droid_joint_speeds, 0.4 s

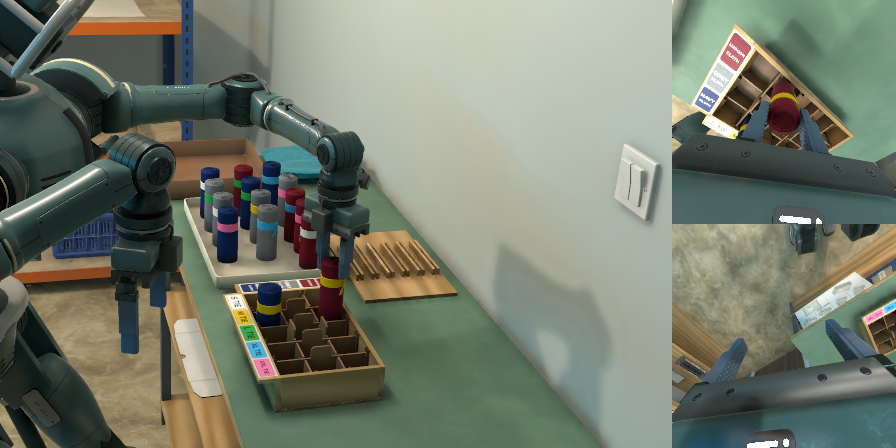R joints 112 74 -88 126 -71 105 -125, 329 -298 281, 0 0 -100, 0 100 0, 110. L joints 88 38 -89 88 88 -89 -77, 515 184 147, 1 0 -100, 79 -61 1, 40. Torso joints 373. Base. Camera 669 -1400 921, -9 91 -40, 99 12 6

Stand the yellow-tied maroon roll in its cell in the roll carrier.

[0.00, 0.00, 0.00, 0.00, 0.00, 0.00, 0.00, 0.00, -0.16, -0.02, -0.05, -0.03, -0.12, 0.15, -0.01, 0.71, 0.000, 0.000, 0.000, 0.000]
